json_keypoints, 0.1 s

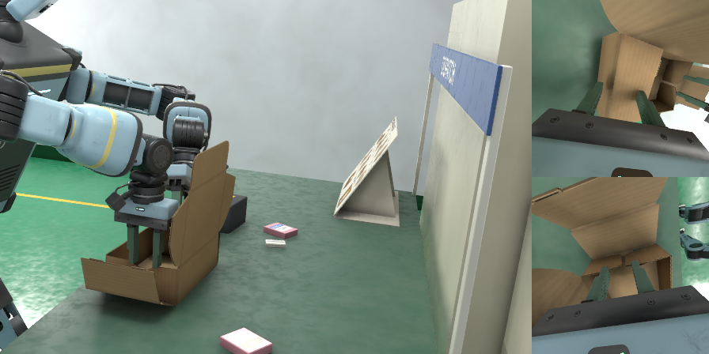R 507 -145 82, 2 1 -100, -100 8 -2, 39. L 499 72 90, 15 -45 -88, -6 -89 45, 60. Base. Camera 961 -1236 552, -20 95 -24, 97 23 9
{"right": {"points": [504.8, -146.6, 201.6, 536.6, -147.8, 82.2, 477.6, -143.1, 81.1]}, "left": {"points": [480.9, 126.1, 195.3, 496.1, 36.5, 107.4, 501.2, 107.5, 71.9]}, "base": [0.0, 0.0, 0.000]}

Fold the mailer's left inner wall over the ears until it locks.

{"right": {"points": [503.4, -147.3, 183.6, 529.4, -149.3, 63.5, 476.3, -145.6, 63.8]}, "left": {"points": [482.6, 125.5, 194.2, 497.9, 36.2, 106.1, 502.8, 107.2, 70.8]}}
